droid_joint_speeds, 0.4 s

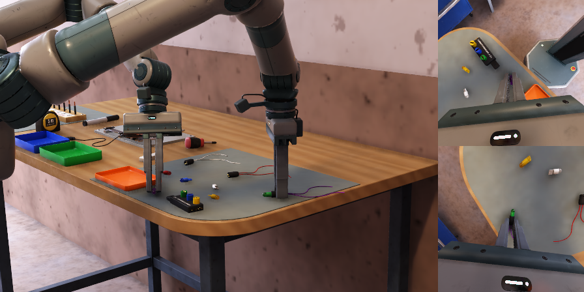R joints -49 138 22 102 117 -51 70, 589 -402 856, 0 0 -100, 62 78 0, 12. L joints 111 -2 -118 103 -51 40 -50, 410 -183 860, -28 -32 -91, -75 66 0, 9. Torso joints 613. Camera -520 -1438 1333, 65 72 -24, 74 -67 -3

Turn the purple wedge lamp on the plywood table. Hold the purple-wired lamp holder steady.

[0.00, 0.01, 0.01, 0.02, 0.00, 0.01, 0.17, 1.00, -0.23, -0.08, 0.25, -0.36, 0.05, 0.70, -0.97, 1.00, 0.003]
